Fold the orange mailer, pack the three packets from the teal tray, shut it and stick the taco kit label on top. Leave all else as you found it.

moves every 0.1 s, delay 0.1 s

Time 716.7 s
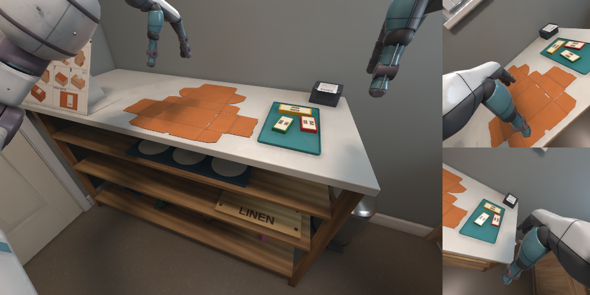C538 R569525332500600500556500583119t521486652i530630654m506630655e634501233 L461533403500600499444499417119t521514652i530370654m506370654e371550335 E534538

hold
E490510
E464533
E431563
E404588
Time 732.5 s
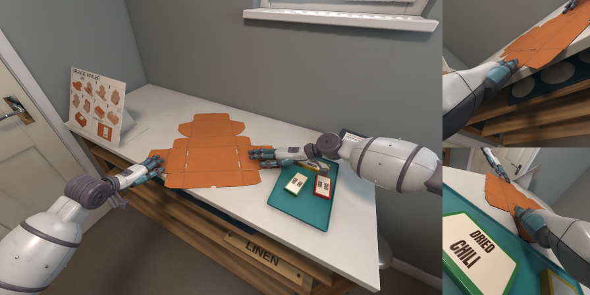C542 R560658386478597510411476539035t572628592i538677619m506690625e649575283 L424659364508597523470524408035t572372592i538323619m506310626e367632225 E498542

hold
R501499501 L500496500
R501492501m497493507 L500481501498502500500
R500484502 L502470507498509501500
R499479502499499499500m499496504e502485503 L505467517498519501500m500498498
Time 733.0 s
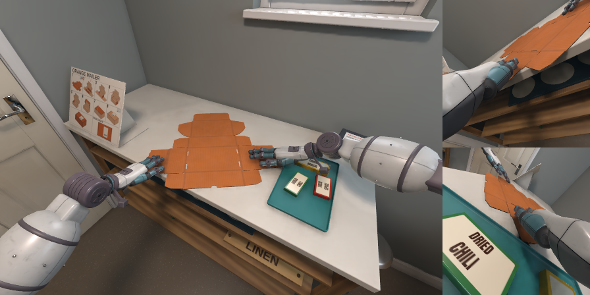C542 R560656386478597510411476540034t572628592i538677619m505688628e650574282 L424655364508597522468524408033t572372592i538323619m506315631e366630226 E498542

R497477504499496499500m502503497 L505472524497527501500m500495495e482467547
R493474509499492498500m502505495 L505475527498531501500m500495494e492473551
R490472512499488498500m502505495 L506476527498531500500e502480553
R488471514499485499500m501503497 L507476527498531500500m500499498e511484556
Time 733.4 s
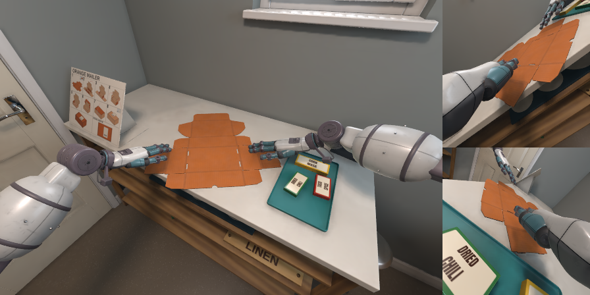C542 R558646388480598508409478534034t572628592i538677619m505687629e649569286 L426643373512598517437520425035t572372592i538323619m506311627e359618244 E498542

R488470515499484499500 L507476527499531500500e518486559
R487470516499485498500 L508476527499531500500
R487471515499485498500 L508477526498531501500
R487471515500484498500 L508476527498531502500
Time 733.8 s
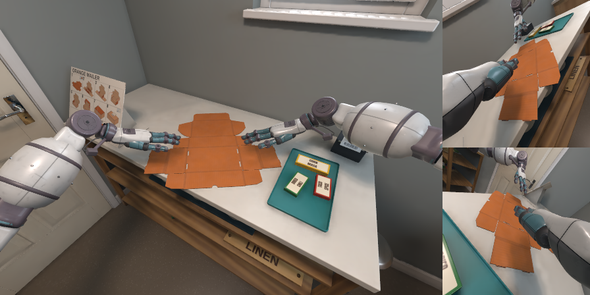C542 R553633394481598503403480512035t572628592i538677619m506689626e641567296 L430633383517598509410519462035t572372592i538323619m506310626e366611269 E498542

R490477512500487498500 L507480522498525501500
R495488506499494499500 L505489511499513501500
hold
hold
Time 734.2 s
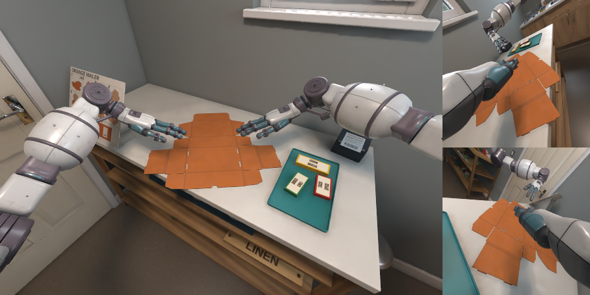C542 R549624398482598499402482495035t572628592i538677619m506689626e632564305 L432625391518598501402518495035t572372592i538323619m506310625e376603288 E498542

hold
hold
L500502501
R500503502 L500502501
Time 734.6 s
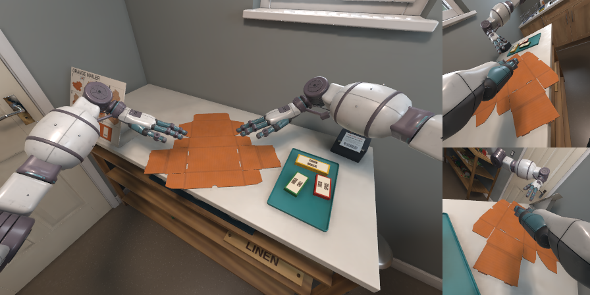C542 R549623399483598499402483495035t572628592i538677619m506689626e632564306 L432625392517599501402517495035t572372592i538323619m506310625e376603289 E498542

hold
L500501500
hold
hold
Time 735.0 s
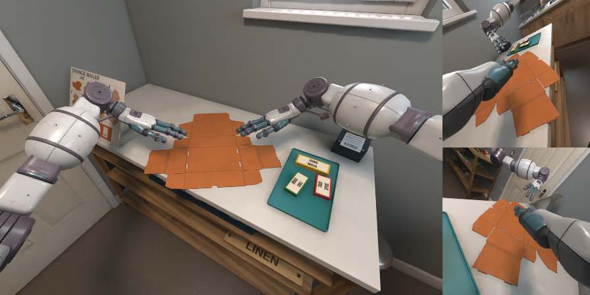C542 R549624399483598499402483495035t572628592i538677619m506689626e632565306 L432625392517599501402517495035t572372592i538323619m506310625e376603289 E498542

hold
Lt511507504i497504506m500507507
Lt527535522i492514515m499548528
Lt520571545i487533527m500607516
Lt483602556i489536525m502620472
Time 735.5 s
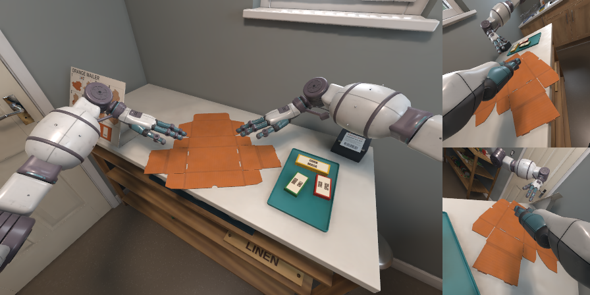C542 R549624399483598499402483495035t572628592i538677619m506689626e632565306 L432625392517599501402517495035t584380597i535327625m506322636e376603289 E498542

Lt427612541i492533519m503585445
Lt434576520i496520509m503533454
Lt455535503m501507482
Lt487515496m500502492
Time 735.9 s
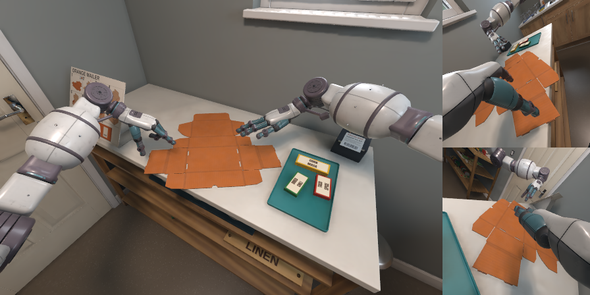C542 R549624399483598499402483495035t572628592i538677619m506689626e632565306 L432625392517599501402517495073t540499656i523367652m508444602e376603289 E498542

Lt491507497m500501494
Rt511493504i497495506m500493507 Lt494506498
Rt527465522i492487514m499451528
Rt520429545i487468527m500392515
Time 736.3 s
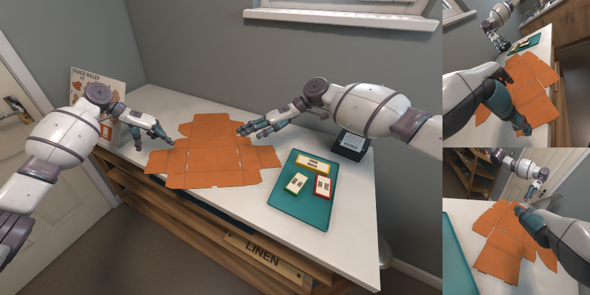C542 R549624399483598499402483495035t574627592i537676620m506688627e632565306 L432625392517599501402517495085t523513652i522371653m508446594e376603289 E498542

Rt483398556i489465525m502380471
Rt426388541i491466519m503416445
Rt433423520i496480509m503468454
Rt455464503m501493482
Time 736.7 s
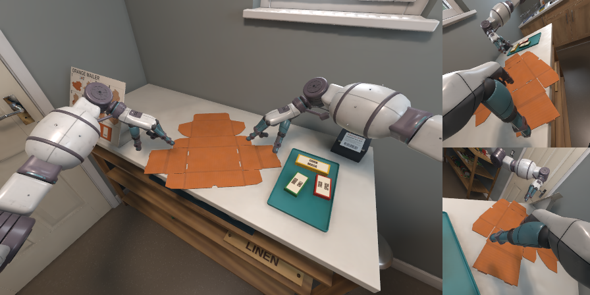C542 R549624399483598499402483495051t572528652i524639649m507561616e632565306 L432625392517599501402517495085t522514652i522371653m508446593e376603289 E498542

Rt488485496m500498492
Rt492494498m500499494
R503503500t494502500i500497501 L498503499t500497501i500503501
R507507500t495509500i500493501e501499499 L494507498t500493502i500506502
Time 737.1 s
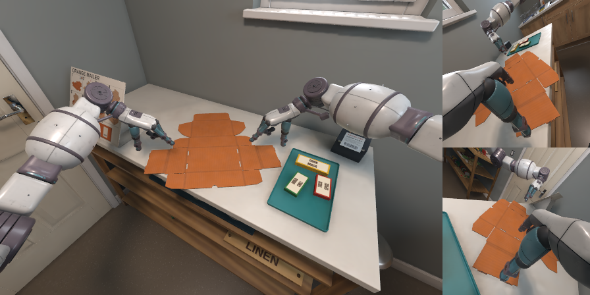C542 R549624399483598499402483495082t527488653i522628653m508554595e632565306 L432625392517599501402517495085t522514652i522371653m508446593e376603289 E498542

R511511501t498512501i500491501 L492511498t500490501i500510501
R511511501t499511500i499490500 L491512498500499499500t499489501i499511501
R510513501500499500500t499511500i499494499 L492513498t499489500i499511500
R509511501t500511500 L493511499t500490500i500510500
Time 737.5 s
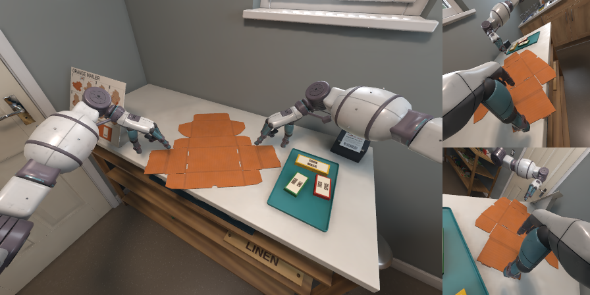C542 R553628399482598499402482495065t522500654i522616657m508554593e633566305 L429630391518598501402518495070t522504654i522382655m508446593e375604287 E498542

R507510501t500510499i500496499 L495509499t500490500i500510500
R505509500t501510493i500493499 L497508499t500490499i500511496
R503508500t501508490i500491497 L498507500t500490495i501511490
R502507500t500503495i501490491 L499507500t501490490i500504496
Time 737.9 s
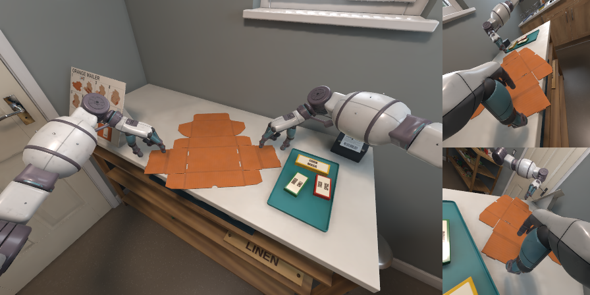C542 R556633399482598499402482494048t522513652i521609655m508554593e632568305 L427634390518598501402518494051t521492653i521395654m508446593e375606286 E498542

R501507500i500495495 L499507500t500496495i501502494
R500507500t500501498i501497496 L499506500t500500497
R500506500t501505496i500499502m500500499 L499506500t500499498i500501499
R501506500t500501497i500499498m500501500 L500507499t499498497i500500499
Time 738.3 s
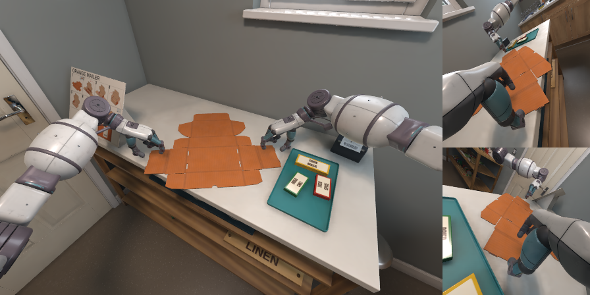C542 R557636399482598499402482494040t522516647i522600648m508554593e632570305 L426637391518598501402518494040t522484647i522401646m508446593e375606285 E498542

R501506500t500501500i500499500 L500506500t500498497
R501506500t500502501i500497499m500500498 L499506500
R501505501t500506499i500495499m500499496 L499504500
Ri501495499
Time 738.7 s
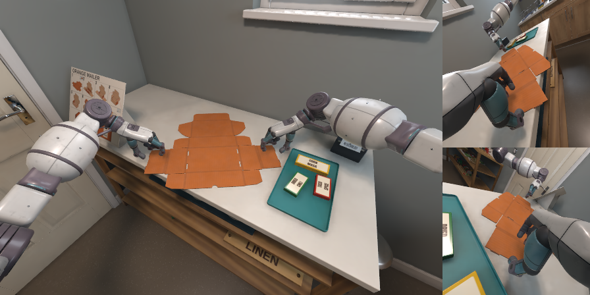C542 R557638399482598499402482494037t522519644i522598648m508555593e632571305 L426640390518598501402518494037t522482643i522402645m508446593e376607285 E498542

Rm500500496 L500500500
Rt500501500i500499500m500500496
Rt499494501i499505500m500500504
Rt500497501i500502500m500500504
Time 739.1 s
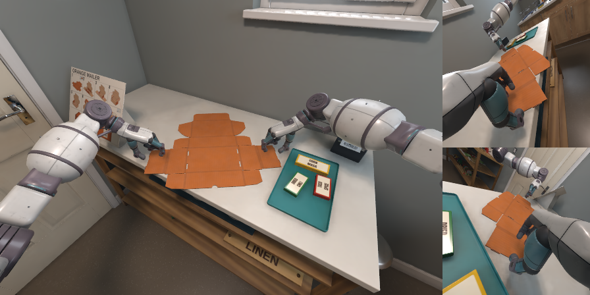C542 R557639400482598499402482494029t522524643i523593647m508554587e631571305 L426640390518598501402518494037t522482643i522402645m508446593e376608285 E498542

Rt500495500i500504498m500500506e501496501
R499499499 L500499500
Ri500502498
R500498499 L500498500
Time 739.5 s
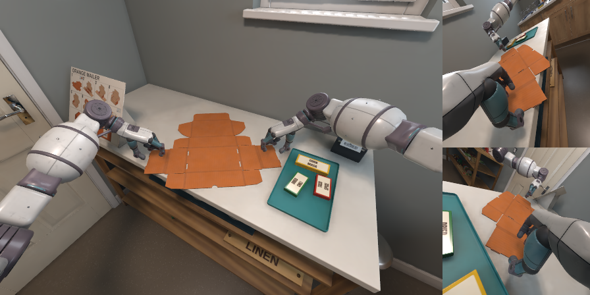C542 R557639399483598499402482494036t522519643i523597645m508554593e632570305 L426640390518598501402518494037t522482643i522402645m508446593e375607284 E498542

Rt500499500
hold
hold
Le492490500
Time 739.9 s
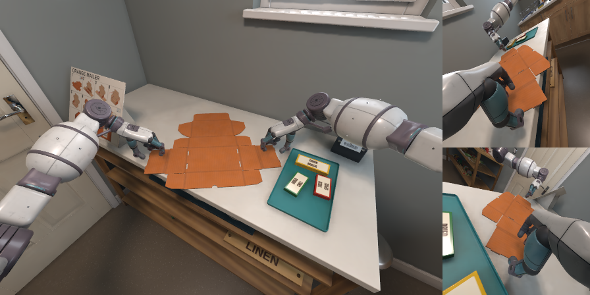C542 R557638399482598499402482494037t522518643i523598645m508554593e632570304 L426639390518598501402518494037t522482643i522402645m508446593e375607285 E498542

Le485482499
Le483479500
Le485480500
L499500500500500500500e486480500
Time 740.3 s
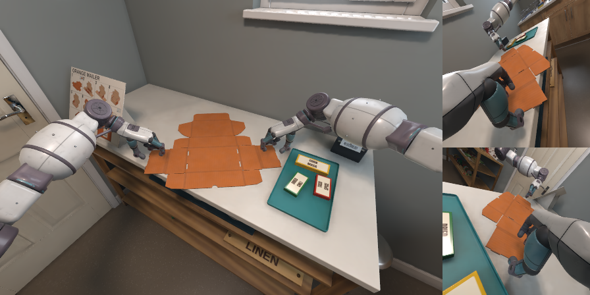C542 R557639399482598499402482494037t522518643i523598645m508554593e632570305 L426640390517598501402518494037t522482643i522402645m508446593e371601285 E498542

Le488481501
hold
hold
hold
